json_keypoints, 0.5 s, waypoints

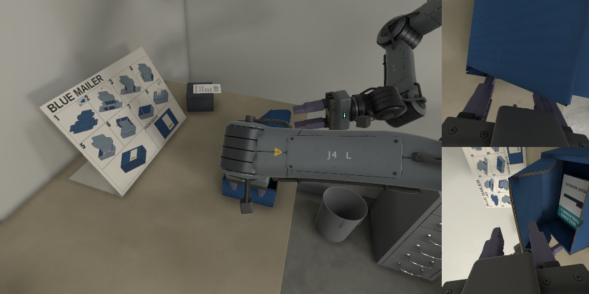R 480 -48 200, 95 17 -27, -28 0 -96, 40. L 578 119 76, -2 -36 -93, -100 5 0, 60. Base. Camera 551 550 582, 17 -73 -66, -97 -25 2
{"right": {"points": [366.1, -68.0, 232.7, 488.1, -47.8, 229.0, 471.5, -47.8, 171.2]}, "left": {"points": [580.1, 162.3, 187.6, 538.3, 121.3, 75.5, 618.1, 117.4, 75.6]}, "base": [0.0, 0.0, 0.000]}

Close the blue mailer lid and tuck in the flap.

{"right": {"points": [391.2, -46.1, 297.3, 507.3, -39.8, 255.1, 473.6, -39.5, 205.3]}, "left": {"points": [578.9, 161.1, 179.4, 537.5, 121.8, 66.5, 617.5, 118.2, 66.8]}, "base": [0.0, -0.1, 0.000]}
